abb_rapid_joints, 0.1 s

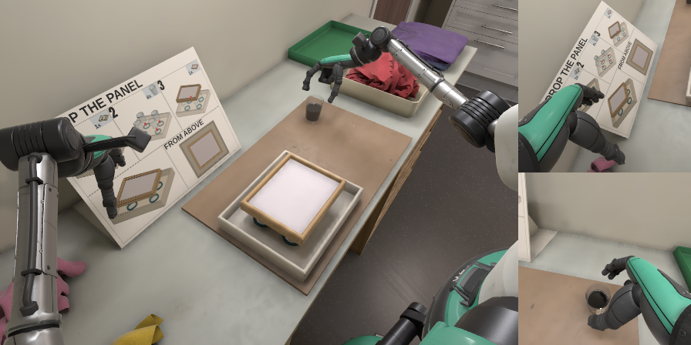R joints 72 36 -30 41 78 -69 -8, 692 -340 101, -5 49 -87, 100 9 -1, 76, tips 14 1 124, 24 92 125, 6 93 125, -10 41 66, -21 39 59. L joints 99 60 -77 84 93 -67 -6, 606 297 214, 1 -1 -100, -88 48 -1, 96, tips 15 12 123, 21 -106 124, 4 -106 125, -13 -107 122, -28 -104 102. Torso joints 237. Camera 149 355 666, 52 -45 -73, -64 -77 2
T_ROB_R: MoveAbsJ [72.0,35.9,-30.2,41.2,77.9,-69.5,-8.5], vmax, fine, tool0;
T_ROB_R: g_MoveTo 76.0;
T_ROB_R: Set_thumb [14.5,1.5,124.0];
T_ROB_R: Set_index [23.6,92.4,125.4];
T_ROB_R: Set_middle [6.2,92.6,125.2];
T_ROB_R: Set_ring [-9.8,40.5,65.6];
T_ROB_R: Set_little [-21.5,39.5,59.0];
T_ROB_L: MoveAbsJ [99.3,60.4,-76.8,83.6,93.0,-67.3,-5.5], vmax, fine, tool0;
T_ROB_L: g_MoveTo 96.0;
T_ROB_L: Set_thumb [15.1,12.0,123.1];
T_ROB_L: Set_index [21.1,-105.7,124.2];
T_ROB_L: Set_middle [4.0,-106.3,125.3];
T_ROB_L: Set_ring [-12.5,-106.8,121.6];
T_ROB_L: Set_little [-28.1,-104.4,102.2];
Set_torso [236.5];

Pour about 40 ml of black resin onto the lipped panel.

T_ROB_R: MoveAbsJ [69.5,35.2,-29.5,40.8,78.4,-67.4,-10.0], vmax, fine, tool0;
T_ROB_R: g_MoveTo 75.8;
T_ROB_R: Set_thumb [14.5,1.6,124.0];
T_ROB_R: Set_index [23.7,92.2,125.4];
T_ROB_R: Set_middle [6.7,93.3,125.2];
T_ROB_R: Set_ring [-9.6,40.5,64.8];
T_ROB_R: Set_little [-21.0,39.5,58.5];
T_ROB_L: MoveAbsJ [99.4,60.4,-76.8,83.7,93.0,-67.3,-5.5], vmax, fine, tool0;
